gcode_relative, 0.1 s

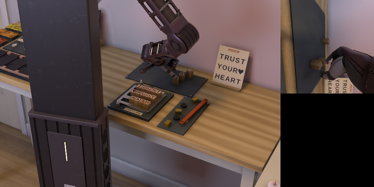R 328 -297 877, 13 -63 -77, 98 20 0, 21, tips 13 16 104, 13 63 106, 6 37 62, -8 34 55, -18 33 50. Base. Camera -1359 -616 1858, 81 23 -53, 27 -96 -1

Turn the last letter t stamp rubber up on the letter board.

G91 G1 X-0.1 Y0.1 Z-3.2 A0.0 B0.0 C0.0 S21.1
